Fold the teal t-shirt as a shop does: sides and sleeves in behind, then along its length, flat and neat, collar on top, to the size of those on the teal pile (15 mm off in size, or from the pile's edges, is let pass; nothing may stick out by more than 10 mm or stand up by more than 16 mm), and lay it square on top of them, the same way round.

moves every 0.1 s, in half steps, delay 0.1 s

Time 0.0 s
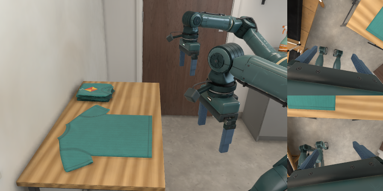C527 R547591495500600501477499597110e614548525 L544591377500600501477499597110e594548322

hold
E510511
E535536
E565567
E587589
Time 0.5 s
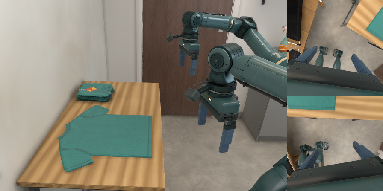C527 R547591495500600501477499597110e614548525 L544591377500600501477499597110e595548322

E588591
E568569
hold
hold
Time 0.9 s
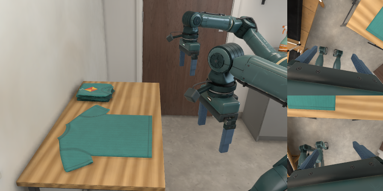C527 R547591495500600501477499597110e614548525 L544591377500600501477499597110e594548322

hold
hold
hold
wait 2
B502499499
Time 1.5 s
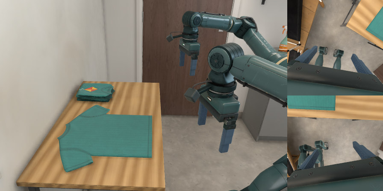C527 R547591495500600501477499597110e614548525 L544591377500600501477499597110e594548322

B506495497
B513490493
B520484490
B527479487
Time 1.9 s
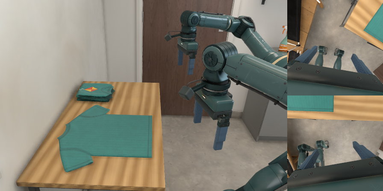C527 R543590500500600501479499598110e611548528 L539591381499600501478499598110e588548326

B533475484
B538471481
B542467479
B545464477
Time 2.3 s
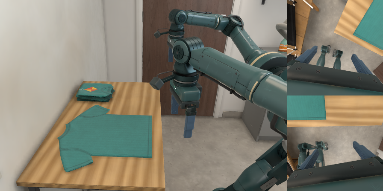C527 R530590514500600501484499599110e600548539 L520591395500600501483499599110e566548338

B547463476
B548462475
B549461475
B550460474
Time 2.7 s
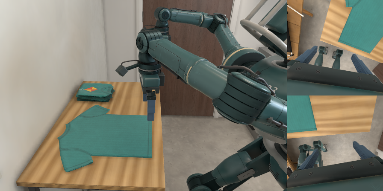C527 R515590534500600501491499600110e587548554 L496591417500600501491499600110e538548356

B549461475
B547463476
B544465477
B540469479
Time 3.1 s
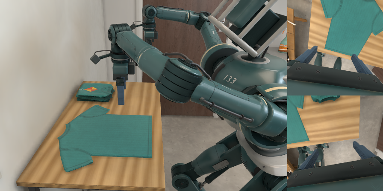C527 R502591555500600501498499600110e575548569 L475591439500600500498500600110e513548375

B536472482
B531476485
B525480487
B519485490
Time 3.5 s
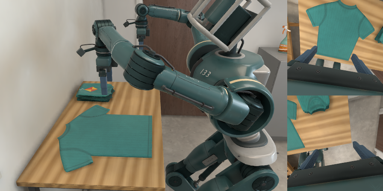C527 R494591570500600501503499600110e567548580 L461591455500600500502500600110e496548390

B512491494
hold
hold
hold
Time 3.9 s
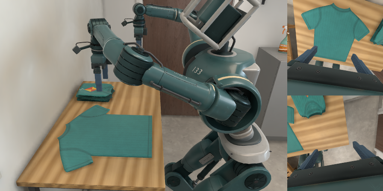C527 R492591573500600501504499600110e566548583 L459591459500600500503500600110e492548393

hold
hold
hold
L494512487500496500495
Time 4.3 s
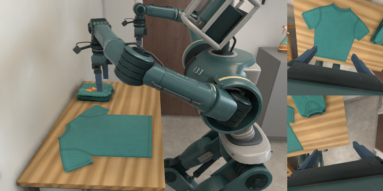C527 R493591573500600501504499600110e566548583 L459591459500600501503499600110e492548393

L488528471500490500489
L483540460500486500500
L482542456500486500491
L479548450500484500500
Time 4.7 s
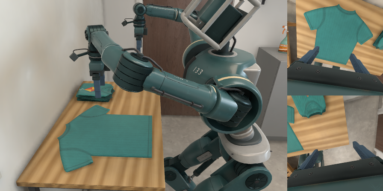C527 R492591573500600501504499600110e566548583 L456598452500600500495500600091e492552386

L477552445500482500491
L476556441500480500500
L476558439500478500491
L474560437500478500500
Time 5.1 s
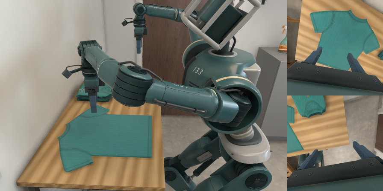C527 R492591573500600501504499600110e566548583 L451610439500600501481499598073e492558377

L474562437500478500491
L474560437500480500500
L474558439500480500492e506522469
L476556441500480500500
